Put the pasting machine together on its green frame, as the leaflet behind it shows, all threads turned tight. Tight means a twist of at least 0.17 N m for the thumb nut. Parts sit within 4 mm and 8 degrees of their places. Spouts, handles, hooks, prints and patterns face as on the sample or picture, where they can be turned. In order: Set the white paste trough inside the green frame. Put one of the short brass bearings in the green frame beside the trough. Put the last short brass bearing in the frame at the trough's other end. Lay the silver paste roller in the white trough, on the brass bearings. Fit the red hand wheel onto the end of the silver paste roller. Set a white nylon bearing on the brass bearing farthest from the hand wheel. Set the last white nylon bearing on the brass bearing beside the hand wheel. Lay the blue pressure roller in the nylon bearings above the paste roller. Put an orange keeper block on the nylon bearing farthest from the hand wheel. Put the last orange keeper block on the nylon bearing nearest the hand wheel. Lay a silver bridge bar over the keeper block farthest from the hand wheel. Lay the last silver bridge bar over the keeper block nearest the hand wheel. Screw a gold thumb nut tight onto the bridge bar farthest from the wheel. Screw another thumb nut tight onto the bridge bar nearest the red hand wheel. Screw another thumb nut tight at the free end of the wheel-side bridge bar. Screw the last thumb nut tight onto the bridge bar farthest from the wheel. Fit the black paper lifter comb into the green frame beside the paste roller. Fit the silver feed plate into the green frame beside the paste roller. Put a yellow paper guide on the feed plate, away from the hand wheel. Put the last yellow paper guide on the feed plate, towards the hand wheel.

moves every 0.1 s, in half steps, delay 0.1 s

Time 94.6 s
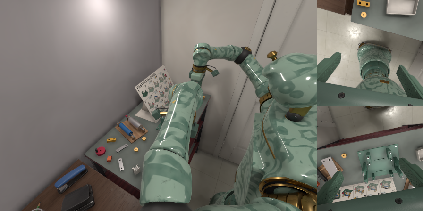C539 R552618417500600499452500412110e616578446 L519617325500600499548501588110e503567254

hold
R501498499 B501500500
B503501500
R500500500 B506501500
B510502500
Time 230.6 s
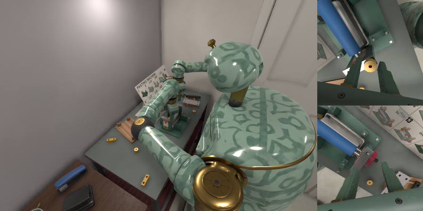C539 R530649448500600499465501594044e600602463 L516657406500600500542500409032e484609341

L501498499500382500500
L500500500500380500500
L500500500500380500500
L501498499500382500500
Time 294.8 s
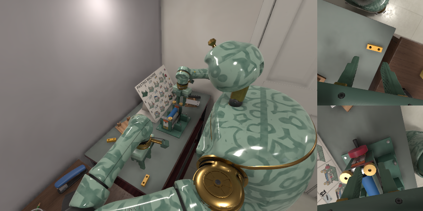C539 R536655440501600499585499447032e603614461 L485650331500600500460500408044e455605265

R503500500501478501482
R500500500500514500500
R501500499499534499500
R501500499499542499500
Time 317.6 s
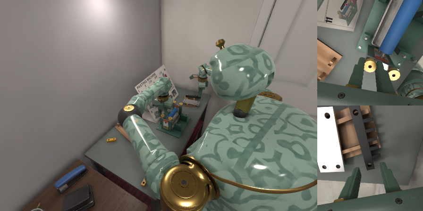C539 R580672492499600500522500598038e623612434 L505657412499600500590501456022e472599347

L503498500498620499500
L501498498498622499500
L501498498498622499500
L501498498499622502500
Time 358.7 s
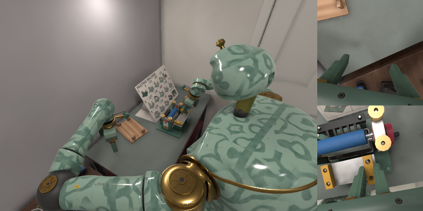C539 R540661429473595515550501586016e626611433 L445650357499600500534500406080e435604285

hold
R501506498500500497500
R503512500
R503516500
R501516498
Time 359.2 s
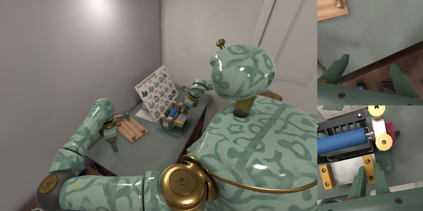C539 R541663428474595515550500586016e626612433 L445650357499600500534500406080e435604286

R501516498
R501512498
R501510498
R501508498
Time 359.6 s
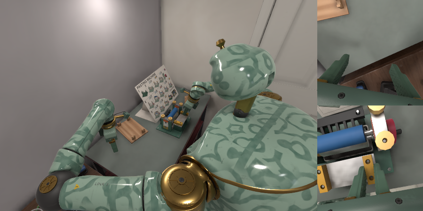C539 R541666428474595515550500586016e626613433 L445650357499600500534500406080e435604286

hold
hold
R500500500500500500500
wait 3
R500500500500500500510
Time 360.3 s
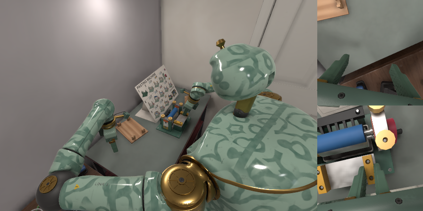C539 R541667428473595515550500586016e626614433 L445650357499600500534500406080e435604286

R501500498500500500508
R501498498
hold
R500492500
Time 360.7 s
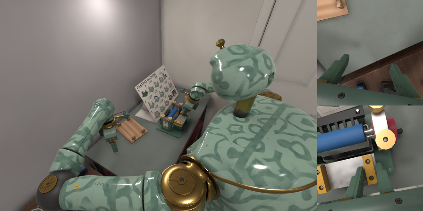C539 R541667428473595515550500586024e626614433 L445650357499600500534500406080e435604286

R502476501
R505454507
R515434517
R523424529498500499540
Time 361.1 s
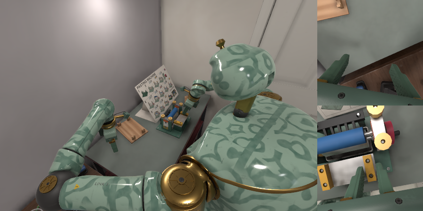C539 R541662429473595515550500586024e627612433 L445650357499600500534500406080e435604286

R532424543498500499540
R537428553500500500538
R542432557
R542440557
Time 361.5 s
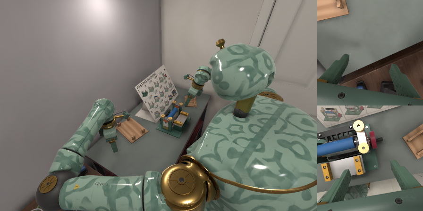C539 R547646438473595515550501586080e633604432 L445650357499600500534500406080e435604286

R539452554
R534468548
R527490537
R520510523
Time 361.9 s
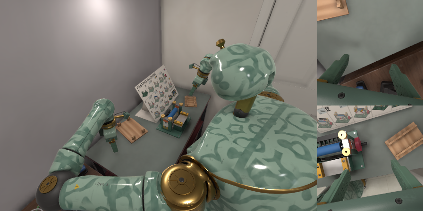C539 R556635449473595515550501587080e639600429 L445650357499600500534500406080e435604285

R511520512
R505520504
hold
hold
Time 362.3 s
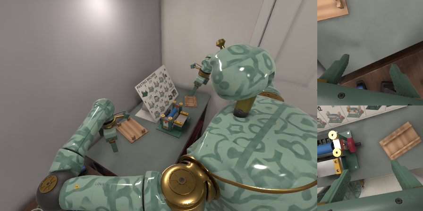C539 R558639453473595515550501586080e642601428 L445650357499600500534500406080e435604285

hold
R500500500
hold
hold
hold
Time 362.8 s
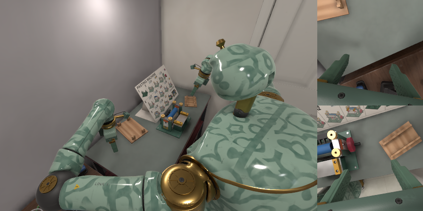C539 R558639453473595515550501586080e642601428 L445650357499600500534500406080e435604286

hold
hold
hold
hold
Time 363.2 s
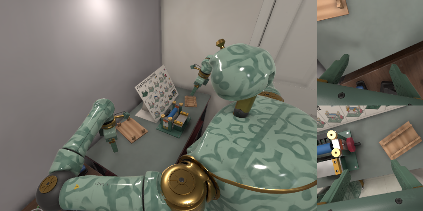C539 R558639453473595515550501586080e642601428 L445650357499600500534500406080e435604286

hold
hold
hold
hold
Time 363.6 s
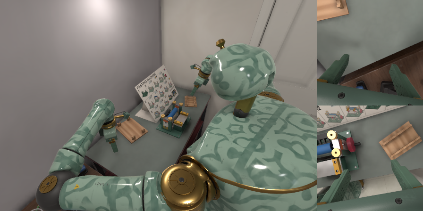C539 R558639453473595515550501586080e642601428 L445650357499600500534500406080e435604286

done
